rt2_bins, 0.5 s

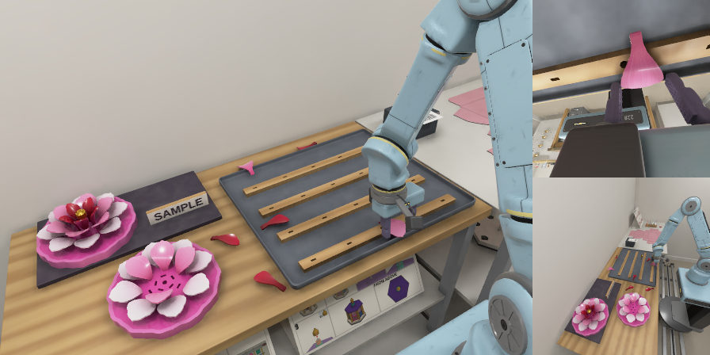R 391 -65 35, -13 -1 -99, 0 -100 2, 56. Base. Camera -27 386 615, 74 -32 -59, -45 -89 -8

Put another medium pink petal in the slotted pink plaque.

0 128 127 128 128 128 128 111 128 128 128
